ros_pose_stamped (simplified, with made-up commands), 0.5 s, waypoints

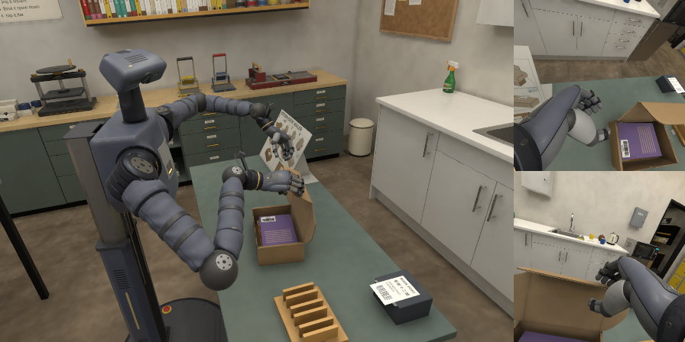R 525 -68 1068, 51 33 -79, 86 -21 47, 39, tips 15 20 124, 21 74 125, 4 74 125, -12 75 122, -28 76 109. L 544 223 1057, -11 -74 -67, -93 -17 34, 39, tips 15 -20 124, 21 -74 125, 4 -73 125, -13 -74 122, -27 -77 109. Base. Camera 348 -1027 1664, 6 88 -47, 99 -10 -6
right_pose: {position: {x: 0.5249, y: -0.0677, z: 1.0676}, orientation: {x: 0.709, y: 0.627, z: 0.318, w: 0.049}}
right_gripper: {position: 0.0389}
right_thumb: {thumb_x: 0.0149, thumb_y: 0.0199, thumb_z: 0.1243}
right_index: {index_x: 0.0206, index_y: 0.0736, index_z: 0.1254}
right_middle: {middle_x: 0.0038, middle_y: 0.0740, middle_z: 0.1251}
right_ring: {ring_x: -0.0123, ring_y: 0.0748, ring_z: 0.1217}
right_little: {little_x: -0.0276, little_y: 0.0763, little_z: 0.1088}
left_pose: {position: {x: 0.5436, y: 0.2230, z: 1.0568}, orientation: {x: 0.741, y: -0.533, z: 0.188, w: 0.362}}
left_gripper: {position: 0.0386}
left_thumb: {thumb_x: 0.0151, thumb_y: -0.0202, thumb_z: 0.1240}
left_index: {index_x: 0.0214, index_y: -0.0741, index_z: 0.1251}
left_middle: {middle_x: 0.0036, middle_y: -0.0734, middle_z: 0.1253}
left_ring: {ring_x: -0.0125, ring_y: -0.0740, ring_z: 0.1216}
left_little: {little_x: -0.0273, little_y: -0.0767, little_z: 0.1089}
base: {forward: 0.0000, left: 0.0000, turn_left: 0.000}

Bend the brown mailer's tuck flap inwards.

right_pose: {position: {x: 0.5144, y: -0.1386, z: 1.0778}, orientation: {x: 0.747, y: 0.577, z: 0.239, w: -0.228}}
right_gripper: {position: 0.0393}
right_thumb: {thumb_x: 0.0151, thumb_y: 0.0206, thumb_z: 0.1242}
right_index: {index_x: 0.0203, index_y: 0.0735, index_z: 0.1251}
right_middle: {middle_x: 0.0040, middle_y: 0.0742, middle_z: 0.1247}
right_ring: {ring_x: -0.0123, ring_y: 0.0743, ring_z: 0.1216}
right_little: {little_x: -0.0276, little_y: 0.0756, little_z: 0.1089}
left_pose: {position: {x: 0.5436, y: 0.2230, z: 1.0568}, orientation: {x: 0.741, y: -0.533, z: 0.187, w: 0.361}}
left_gripper: {position: 0.0383}
left_thumb: {thumb_x: 0.0153, thumb_y: -0.0203, thumb_z: 0.1240}
left_index: {index_x: 0.0213, index_y: -0.0742, index_z: 0.1251}
left_middle: {middle_x: 0.0036, middle_y: -0.0730, middle_z: 0.1252}
left_ring: {ring_x: -0.0125, ring_y: -0.0741, ring_z: 0.1216}
left_little: {little_x: -0.0273, little_y: -0.0768, little_z: 0.1089}
